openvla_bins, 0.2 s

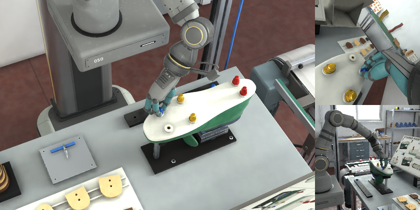R 6 11 1263, -4 58 81, -78 49 -38, 7, tips 13 29 104, 20 47 105, 5 50 106. Base. Camera 1223, 5 -58 -81

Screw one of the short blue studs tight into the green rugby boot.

128 128 128 125 174 192 0 128 128 128 128 128 128 128 128 128 128 128 128
